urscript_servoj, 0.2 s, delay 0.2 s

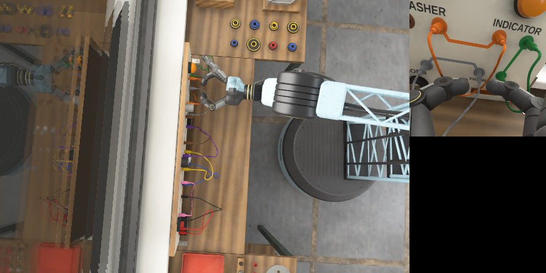R joints 7 88 -13 98 -5 -86 95, 806 -191 104, 98 -7 -19, -5 -99 13, 24, tips 0 -25 157, 30 123 159, 0 23 160, -30 124 157. Torso joints 812. Base. Camera 792 120 1467, 0 -9 -100, -100 -3 1
servoj([0.1162, 1.5368, -0.2273, 1.7175, -0.0886, -1.5095, 1.6591])
rq_move(214)
set_thumb([0.000, -0.025, 0.157])
set_index([0.030, 0.123, 0.159])
set_middle([0.000, 0.023, 0.160])
set_ring([-0.030, 0.124, 0.157])
set_torso([0.812])
set_base([0.000, 0.000, 0.0000])

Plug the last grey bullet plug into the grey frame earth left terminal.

servoj([0.1096, 1.4649, -0.2389, 1.7955, -0.1433, -1.3982, 1.6961])
rq_move(213)
set_thumb([0.000, -0.026, 0.158])
set_index([0.030, 0.125, 0.157])
set_middle([0.000, 0.024, 0.160])
set_ring([-0.030, 0.125, 0.157])
set_base([0.000, 0.000, -0.0001])
